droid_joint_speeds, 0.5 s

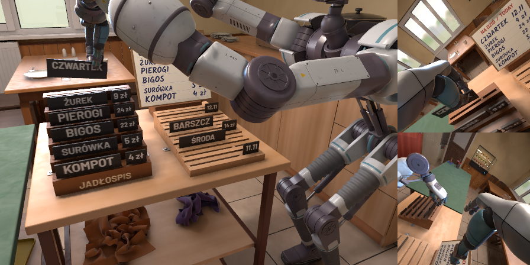R joints 148 44 -63 94 80 -107 46, 723 -221 511, 0 0 -100, 100 0 0, 119, tips 21 -14 152, 30 130 154, 6 130 155. L joints 120 11 -47 59 87 -85 -43, 915 -71 284, 15 -11 -98, -9 99 -13, 0, tips 22 -47 153, 34 -67 154, 8 -67 154. Torso joints 299. Base. Camera 889 829 454, -28 -86 -42, -95 30 1

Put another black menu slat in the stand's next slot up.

[0.00, 0.00, 0.00, 0.00, 0.00, 0.00, 0.00, 0.00, 0.000, 0.000, 0.000, 0.000, 0.000, 0.000, 0.000, 0.000, 0.000, 0.00, -0.02, -0.05, -0.08, 0.02, 0.06, -0.06, 1.00, 0.000, 0.000, 0.000, 0.000, 0.000, 0.000, 0.000, 0.000, 0.000, 0.001, 0.000, 0.000, 0.000]
